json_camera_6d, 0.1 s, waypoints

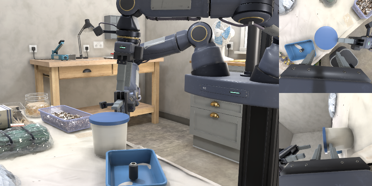R -78 65 894, -17 18 -97, 1 98 18, 26. L -46 -25 802, -10 98 19, 17 -17 97, 70. Camera 1042, 0 -99 -17
{"right": {"position": [-0.078, 0.065, 0.894], "rotation": [-0.986, -0.017, 0.165, 0.012, 0.984, 0.176], "gripper": 0.026}, "left": {"position": [-0.046, -0.025, 0.802], "rotation": [-0.980, -0.132, 0.148, 0.169, -0.168, 0.971], "gripper": 0.070}}

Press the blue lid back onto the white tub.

{"right": {"position": [-0.073, 0.055, 0.922], "rotation": [-0.986, -0.020, 0.165, 0.010, 0.984, 0.179], "gripper": 0.060}, "left": {"position": [-0.046, -0.025, 0.802], "rotation": [-0.980, -0.131, 0.148, 0.170, -0.170, 0.971], "gripper": 0.070}}
